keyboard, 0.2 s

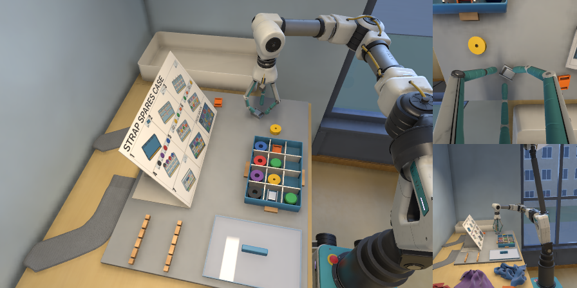R 142 758 759, 0 100 0, -74 0 68, 43, tips 0 -27 199, 24 14 199, -24 14 199. Base. Camera 816, -3 79 61, 100 3 0

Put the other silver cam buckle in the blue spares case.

> f14 w1 x1 thumb 0 2 0 index -1 -1 0
